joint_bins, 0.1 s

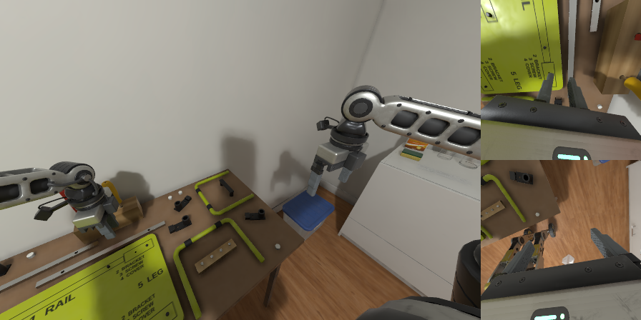R joints 67 93 -56 123 97 -99 31, 310 -390 272, 0 0 -100, 0 -100 0, 110. L joints 96 25 -122 67 -72 66 -58, 548 189 118, -1 0 -100, 100 -8 -1, 28. Torso joints 469. Base. Head -26 34. Camera 120 -38 562, 75 -36 -55, -43 -90 0

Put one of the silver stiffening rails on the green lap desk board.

128 128 128 128 128 128 128 255 117 122 130 107 131 127 129 65 128 128 128 128 128 128
